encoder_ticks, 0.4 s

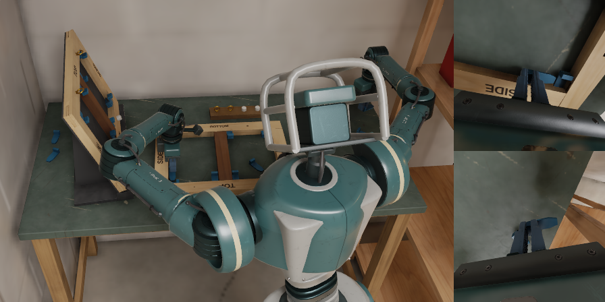R joints 95 64 -103 50 -83 85 -20, 486 -597 71, 0 0 -100, 8 -100 0, 8. L joints 93 24 -108 77 -84 75 -59, 537 122 23, 0 0 -100, -93 36 0, 8. Torso joints 383. Base. Camera -547 548 1149, 64 -37 -67, -47 -88 4
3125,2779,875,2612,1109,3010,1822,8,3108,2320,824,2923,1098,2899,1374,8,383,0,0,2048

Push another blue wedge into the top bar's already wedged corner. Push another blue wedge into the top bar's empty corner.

3125,2778,875,2611,1109,3010,1822,0,3125,2355,824,2986,1094,2904,1401,0,383,0,0,2048
